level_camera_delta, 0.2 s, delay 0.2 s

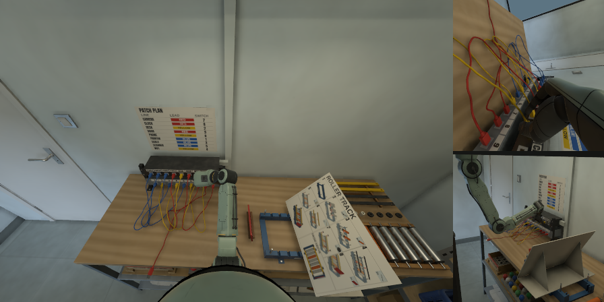R -133 734 576, -7 74 67, -100 -1 -10, 9, tips 20 36 148, 21 77 150, 9 51 82, -13 49 74. Base. Head 0 41. Camera 902, 0 66 75, 100 0 0

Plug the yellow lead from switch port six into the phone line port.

R500500501500500500494t499504500i500494500m499501508r500500506 B500500500
